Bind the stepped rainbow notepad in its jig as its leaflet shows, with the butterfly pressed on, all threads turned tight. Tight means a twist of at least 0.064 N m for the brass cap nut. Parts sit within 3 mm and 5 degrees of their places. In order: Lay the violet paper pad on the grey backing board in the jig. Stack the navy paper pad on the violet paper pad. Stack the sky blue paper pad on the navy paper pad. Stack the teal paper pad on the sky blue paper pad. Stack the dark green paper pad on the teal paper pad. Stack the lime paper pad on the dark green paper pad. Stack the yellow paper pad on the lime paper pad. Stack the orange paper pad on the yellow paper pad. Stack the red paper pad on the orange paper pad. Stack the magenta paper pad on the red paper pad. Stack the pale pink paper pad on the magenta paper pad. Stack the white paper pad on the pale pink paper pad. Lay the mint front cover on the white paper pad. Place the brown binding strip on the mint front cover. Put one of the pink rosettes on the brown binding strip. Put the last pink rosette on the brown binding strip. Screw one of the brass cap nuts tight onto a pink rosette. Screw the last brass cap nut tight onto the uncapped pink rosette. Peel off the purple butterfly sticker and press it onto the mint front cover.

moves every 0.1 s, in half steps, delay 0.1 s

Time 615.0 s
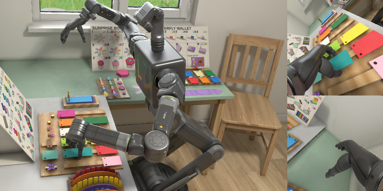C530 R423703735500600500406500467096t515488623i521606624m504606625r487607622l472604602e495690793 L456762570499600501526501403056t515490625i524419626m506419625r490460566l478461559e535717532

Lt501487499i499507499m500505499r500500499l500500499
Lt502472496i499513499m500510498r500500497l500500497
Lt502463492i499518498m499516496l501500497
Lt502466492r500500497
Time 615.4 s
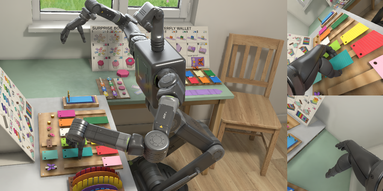C530 R423703735500600500406500467096t515488623i521606624m504606625r487607622l472604602e495690793 L456762570499600501526501403053t515487625i524420625m506420625r490460564l478461557e535717532

Lt502465491i498520496m499518495r500500497l501499498
Ll501499498
Lr500500497l500500498
Li499519497r500500497l500500498
L500496500t503467492i499518497m500516496l500500498
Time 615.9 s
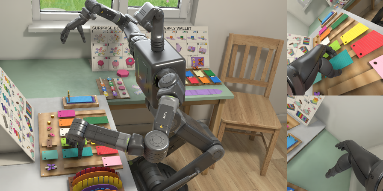C530 R423703735500600500406500467096t515488623i521606624m504606625r487607622l472604602e495690793 L456762570499600501526501403052t515487624i523421625m506420625r490460560l479460554e535717532

L500482500t503468493i499517498r500499498l500499498
L500466506t502470494m500515497l500499498
L496462535t502471494i499516498m500514497r500499499
L491470567t502472494m500513497r499499499l500499499
